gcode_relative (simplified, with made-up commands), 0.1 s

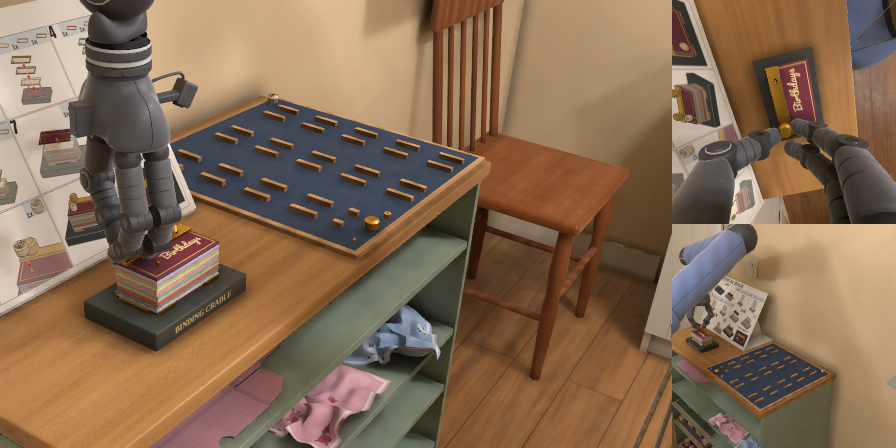R 713 182 891, 0 0 -100, -88 47 0, 7, tips 0 -15 176, 15 17 178, -15 11 176. Camera 264 880 1346, 27 -84 -46, -94 -34 7

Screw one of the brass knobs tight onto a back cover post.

G91 G1 X0.6 Y-0.4 Z-0.2 A0.0 B0.0 C-5.3 S0.0
